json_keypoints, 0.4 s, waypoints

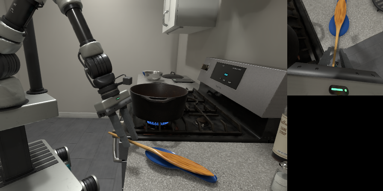R 444 276 33, 39 18 -91, 22 -97 -10, 37. Camera 833 -67 348, -67 69 -28, 71 70 3
{"arm": {"points": [397.9, 254.6, 141.9, 438.0, 303.2, 35.9, 450.4, 248.2, 30.5]}}

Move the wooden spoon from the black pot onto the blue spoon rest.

{"arm": {"points": [390.7, 251.4, 194.5, 429.0, 309.3, 89.6, 445.5, 235.7, 82.3]}}
